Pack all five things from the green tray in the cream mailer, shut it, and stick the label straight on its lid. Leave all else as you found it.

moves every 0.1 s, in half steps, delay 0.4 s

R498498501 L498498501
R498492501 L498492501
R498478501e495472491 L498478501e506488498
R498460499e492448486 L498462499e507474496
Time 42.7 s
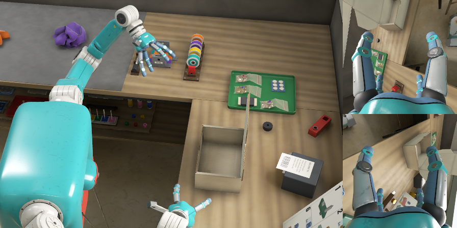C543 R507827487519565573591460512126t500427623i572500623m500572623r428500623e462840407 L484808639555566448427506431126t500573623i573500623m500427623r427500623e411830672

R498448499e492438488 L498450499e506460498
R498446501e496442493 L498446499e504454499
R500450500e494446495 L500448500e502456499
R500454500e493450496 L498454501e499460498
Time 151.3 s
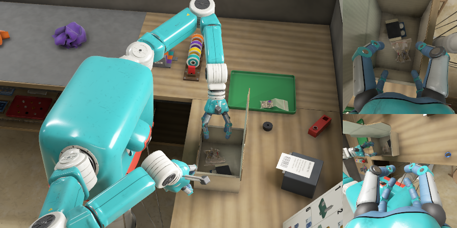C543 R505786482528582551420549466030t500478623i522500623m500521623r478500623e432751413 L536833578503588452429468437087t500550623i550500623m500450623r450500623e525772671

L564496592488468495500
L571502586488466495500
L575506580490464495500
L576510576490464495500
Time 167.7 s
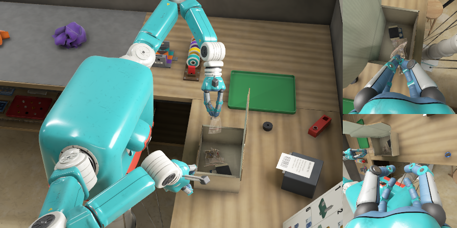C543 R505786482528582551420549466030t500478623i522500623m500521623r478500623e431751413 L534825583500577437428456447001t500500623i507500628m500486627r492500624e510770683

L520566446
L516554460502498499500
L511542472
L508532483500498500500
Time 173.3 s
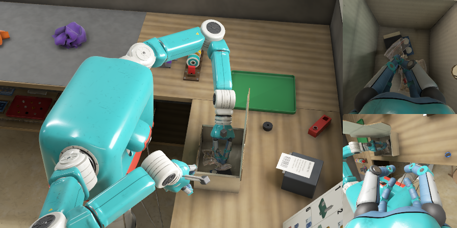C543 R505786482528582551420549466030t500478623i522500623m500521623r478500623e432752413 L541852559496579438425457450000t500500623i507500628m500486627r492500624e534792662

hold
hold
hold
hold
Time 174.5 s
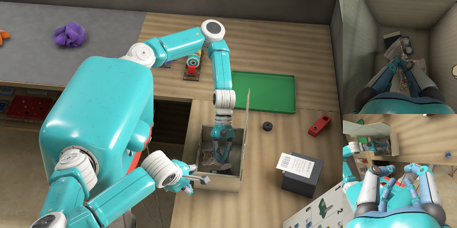C543 R505786482528582551420549466030t500478623i522500623m500521623r478500623e432752413 L541852559496579439425457449000t500494620i506500628m500486627r492500624e534792662

Lt500531505i527500497m500484497r479500499
Lt500522502i521500495m500484498r480500499
Lt500508500i510500497m500492500r491500500
Li502500499m500498501r498500501
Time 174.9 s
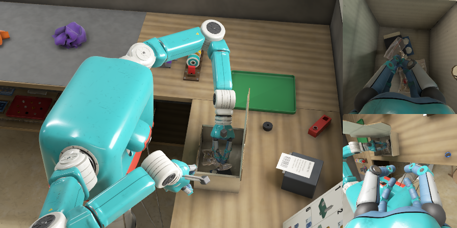C543 R505786482528582551420549466030t500478623i522500623m500521623r478500623e432752413 L541852559496579439425457449008t500506620i511500626m500485624r487500623e534792662

Li499500501m500501501
Lt500501500r502500500
Li499500500
L498496499
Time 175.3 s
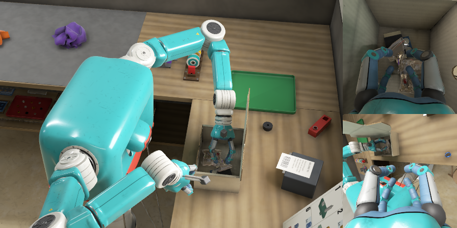C543 R505786482528582551420549466030t500478623i522500623m500521623r478500623e432752413 L541852559496579439425457449042t500527623i529500622m500471622r470500622e534792662

L499494496
L499494496
L499494496
hold
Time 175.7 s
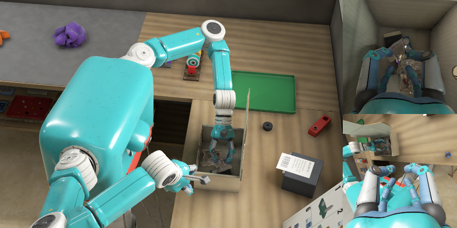C543 R505786482528582551420549466030t500478623i522500623m500521623r478500623e432752413 L541852559496579439425457449042t500527623i528500623m500472623r472500623e534792661

L498488499
L494468508501496504500
L492448521500492508500
L486432537502482514500
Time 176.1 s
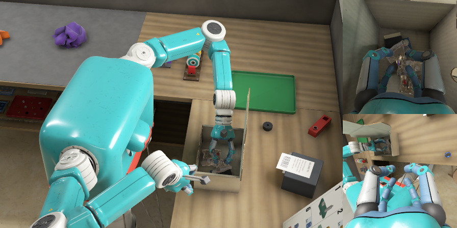C543 R505786482528582551420549466030t500478623i522500623m500521623r478500623e432752413 L541852558496579439425457449042t500527623i528500623m500472623r473500623e534792661

L480428547504474522500e467444545
L480434547503472524500e462444540
L484444544503470524500
L483454542503470524500
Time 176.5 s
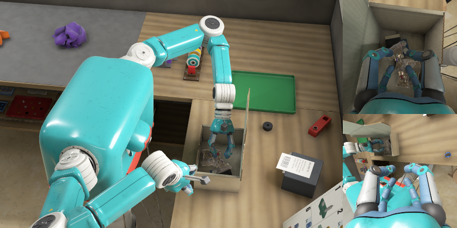C543 R505786482528582551420549466030t500478623i522500623m500521623r478500623e432752413 L539842563495579439432453444042t500527623i528500623m500472623r473500623e531786666

L484456540504470522500
L484460540504470522500
L486462539504470522500
L488466539502470522500
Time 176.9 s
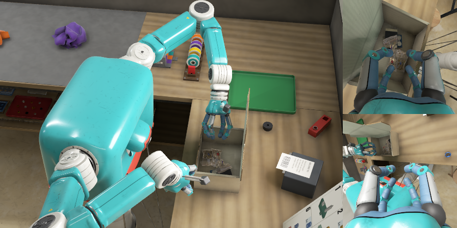C543 R505786482528582551420549466030t500478623i522500623m500521623r478500623e432752413 L535830572495579440455444430042t500527623i528500623m500472623r473500623e522776674

L490468538502470522500
L489468541505468524500
L489470541504470522500
L489472541502470522500
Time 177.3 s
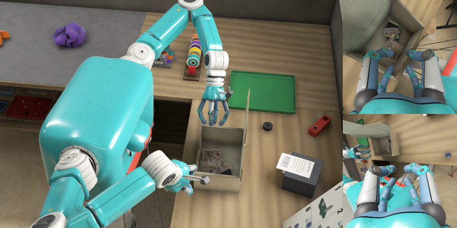C543 R505786482528582551420549466030t500478623i522500623m500521623r478500623e432752413 L532823581495580440481441422042t500527623i528500623m500472623r473500623e513769681

L490472545502468522500
L492472546504468522500
L493472548504470522500
L494472550504470520500
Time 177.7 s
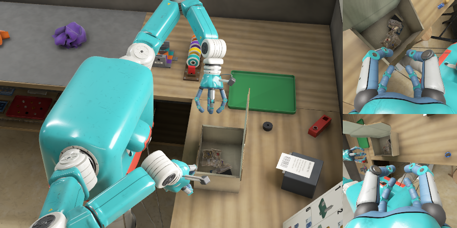C543 R505786482528582551420549466030t500478623i522500623m500521623r478500623e432752413 L530817589495581441510442419042t500527623i528500623m500472623r473500623e502764686

L494474550503472518500
L495478539502478514500
L495482524501486510500
hold
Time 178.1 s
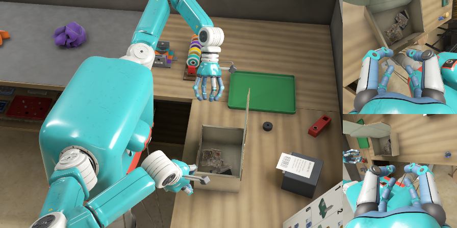C543 R505786482528582551420549466030t500478623i522500623m500521623r478500623e432752413 L529811600496582442537447423042t500527623i528500623m500472623r473500623e489760689

hold
L500498500500500500500
hold
hold
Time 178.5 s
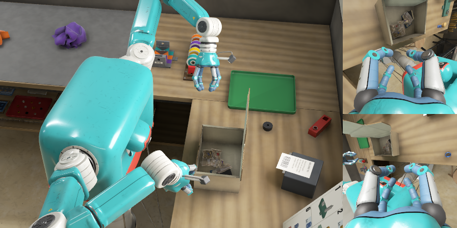C543 R505786482528582551420549466030t500478623i522500623m500521623r478500623e432752413 L528808606497582442550451428042t500527623i528500623m500472623r473500623e482757690

L501498502
hold
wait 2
B495500504
B482500515
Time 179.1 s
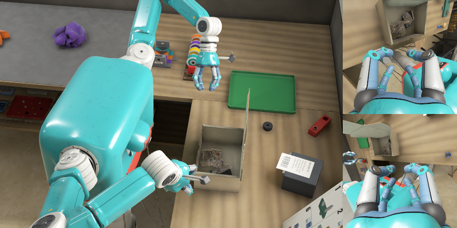C543 R505786482528582551420549466030t500478623i522500623m500521623r478500623e432752413 L528808606497582442550451428042t500527623i528500623m500472623r473500623e482758690

L494498502 B467499530
B456499539
R492494502 L492496502 B451501543
L501498502 B454501545
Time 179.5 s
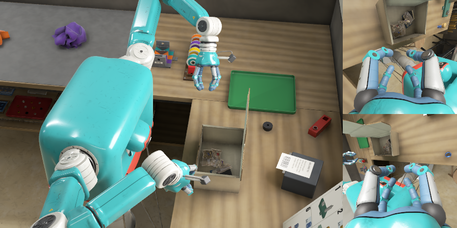C543 R505787483526582552420548464030t500478623i522500623m500521623r478500623e431752414 L525808608497582443551452429042t500527623i528500623m500472623r473500623e476758691

B463501543
B478502530
L503498497
R508502498 L509500495
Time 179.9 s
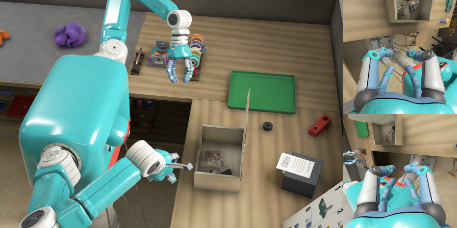C543 R491786493522582553424549458030t500478623i522500623m500521623r478500623e426752417 L502808618503582442557451433042t500527623i528500623m500472623r473500623e452758697

hold
hold
hold
hold
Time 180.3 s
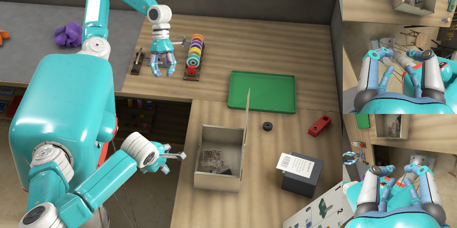C543 R489786499519582555427549453030t500478623i522500623m500521623r478500623e428752420 L491808625506582443561451437042t500527623i528500623m500472623r473500623e430757701

hold
hold
hold
R519500509508502498500 L521498494t500497500i496500500m500504500r503500500 B500500500
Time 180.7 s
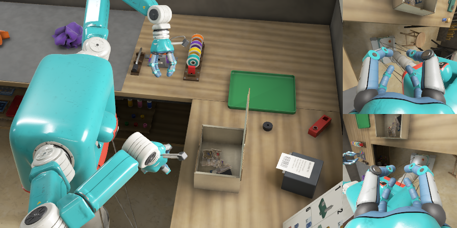C543 R488786500519582555427549452030t500478623i522500623m500521623r478500623e428752420 L490808625507582443561451438042t500527623i528500623m500472623r473500623e430758701

R547502518517506495500 L550498486t500496500i495500500m500505500r504500500
R572506527527508494500 L575500478m500505500r504500500
R585506534533510493500 L588500475i498500500m500502500r502500500
R587508535535512490500 L594498471t500493498i488500496m500512496r511500496
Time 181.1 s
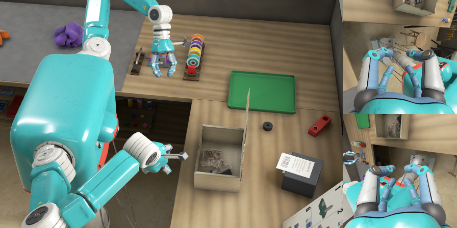C543 R489786500519581555427549453030t500478623i522500623m500521623r478500623e428752420 L490808625507582443561451438042t500527623i528500623m500472623r473500623e430758701

R589508535535512490500 L596498470t500498500i498500500m500502500r502500500
R589506535535512490500 L596498470t500493498i489500496m500511496r510500497
R590506537535512490500 L596498470t500502501i503500501m500497501r497500501e587522462
R588508537535512490500 L594498473t500502501i504500501m500496501r497500501
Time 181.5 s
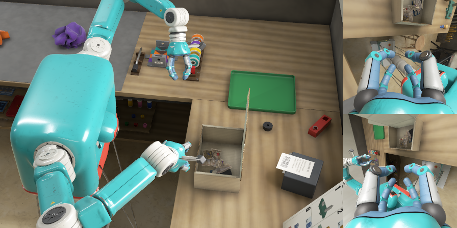C543 R507788507528565571427562472030t500478623i522500623m500521623r478500623e438755421 L510808620506582443561452438031t500523623i522500623m500478623r477500622e453764699

R587508535535512490500 L594498473r495500502
R587506535535510490500 L594500471502498499500
R583506534533510491500 L594498471i501500501r499500501
R564506525525510493500 L592498473
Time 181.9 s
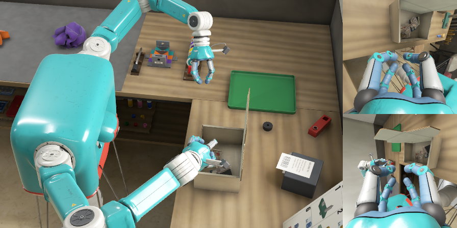C543 R527789515538543582430571495030t500478623i522500623m500521623r478500623e452762424 L531808614506582442561451438025t500520622i518500622m500482622r481500622e473770691

R540502517517506495500 L586498475
R519498509510504497500 L565498481
L544496487
L521496494
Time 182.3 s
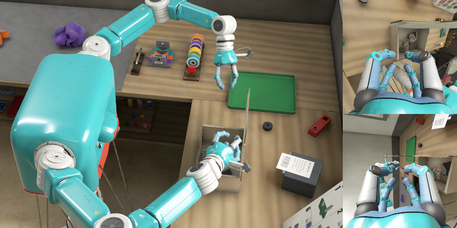C543 R545791522546521586435574517030t500478623i522500623m500521623r478500623e465777429 L551808607506582443562452438030t500522623i522500623m500478623r478500623e488774678

hold
hold
hold
R498496501
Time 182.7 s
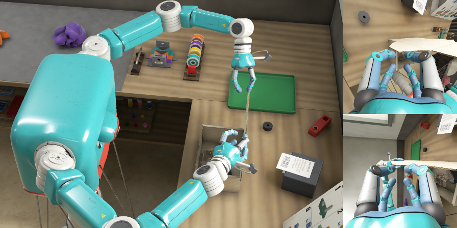C543 R548791524548517586436574521030t500478623i522500623m500521623r478500623e467781431 L562808604506582443562452438030t500522623i522500623m500478623r478500623e496775669

hold
R496496501 L496496501
hold
hold
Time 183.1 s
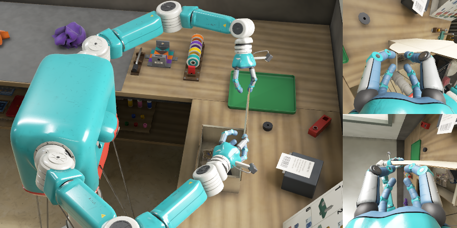C543 R547791524548517586436574521030t500478623i522500623m500521623r478500623e467781431 L562808604506582443562452438030t500522623i522500623m500478623r478500623e496775669

R498496501 L498496499
hold
R499498504
R509502523
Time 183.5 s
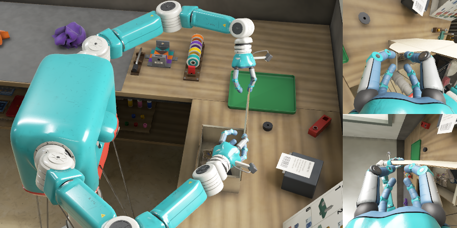C543 R547791524548517586436574521030t500478623i522500623m500521623r478500623e466781431 L562808604507582443562452438030t500522623i522500623m500478623r478500623e495775669

R518508543499498498500
R526512555497498497500
R526512555495498491500
R516504541488496481500 L498496501
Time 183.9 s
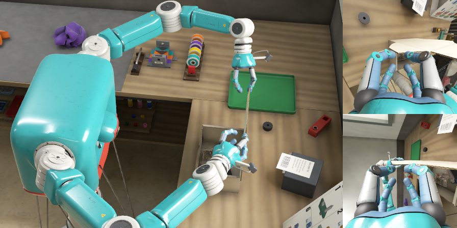C543 R548791525548517586436574521030t500478623i522500623m500521623r478500623e468781432 L562808604507582443562452438030t500522623i522500623m500478623r478500623e495775669

R507502523482494468500
R498498509477492457500
R492500502474490451500
R488498501471490450500
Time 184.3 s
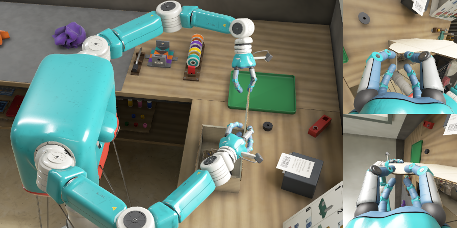C543 R553794536547517586439578517030t500478623i522500623m500521623r478500623e474782439 L562808604507582443562452438030t500522623i522500623m500478623r478500623e495775669

R484500503473490450500
R480502502472490448500
R476506503472490448500
R476508503470492448500
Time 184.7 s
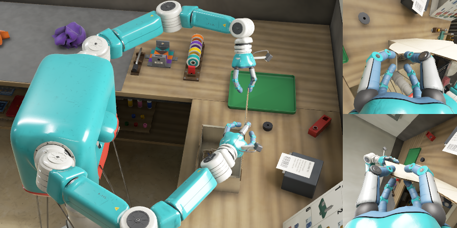C543 R553794537547518586471596496030t500478623i522500623m500521623r478500623e476784440 L562808604507582443562452438030t500522623i522500623m500478623r478500623e495775669

R476512505470490448500e490498488
R478514504472490448500t500502499e493506491 Le500494500
R480516504472490448500m500498499e494512493
R484516503470490448500t500503499m500497499e494518495
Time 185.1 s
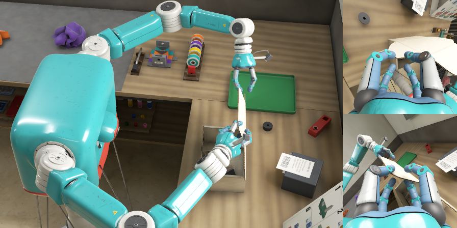C543 R548796538547518586509596475033t500477624i522500623m500523624r478500623e474786438 L562808604506582443562452438030t500522623i522500623m500478623r478500623e495775669

R484520503470490448500e494522495
R488522501470490448500t500503499m500496498
R490524501470490448500
R494524502470490448500
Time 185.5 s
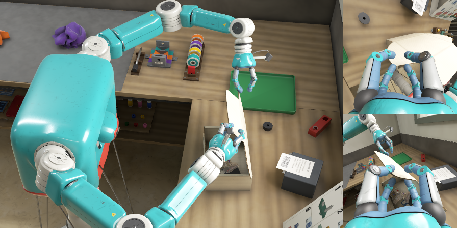C543 R544800539547517586546579459033t500477623i522500623m500524624r478500623e473788437 L562808604506582443562452438030t500522623i522500623m500478623r478500623e495774669

R498524501470490448500t500503500m500496498
R500522500472490448500t500503500
R502522499472490448500
R504520499471492450500m500495498
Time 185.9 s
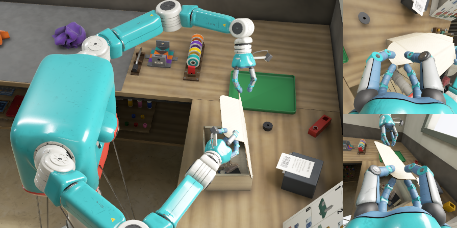C543 R542805539547518586573547451032t500478623i522500623m500523623r478500623e472794436 L562808604506582443562452438030t500522623i522500623m500478623r478500623e495774669

R506518498472492452500
R506512498478492459500m500495498
R504508499485494471500t500503499m500494498
R500502500491498484500
